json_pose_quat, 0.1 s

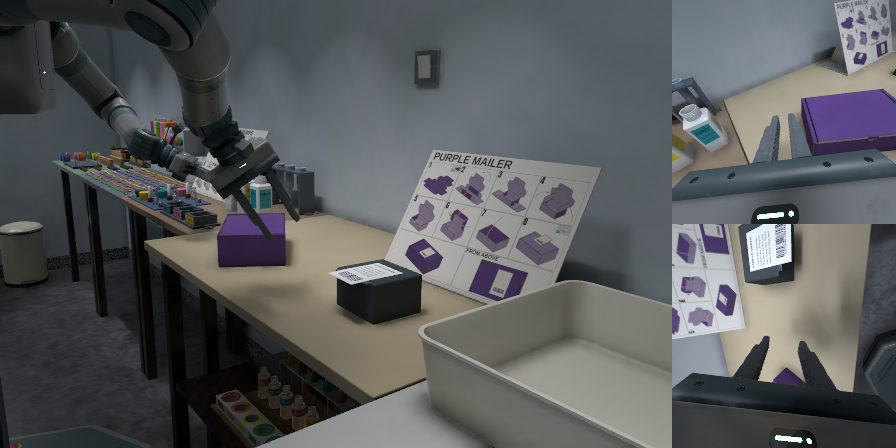R 551 -236 139, 53 13 -84, -84 -3 -54, 54. L 524 250 141, 87 -20 -46, -21 -98 3, 16. Base. Camera 312 -1297 386, 31 92 -22, 95 -32 0
{"right": {"position": [0.551, -0.236, 0.139], "rotation": [0.240, -0.699, 0.656, -0.154], "gripper": 0.054}, "left": {"position": [0.524, 0.250, 0.141], "rotation": [0.068, 0.849, -0.085, 0.517], "gripper": 0.016}, "base": [0.000, 0.000, 0.000]}

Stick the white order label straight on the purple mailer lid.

{"right": {"position": [0.559, -0.293, 0.140], "rotation": [0.276, -0.705, 0.625, -0.192]}}
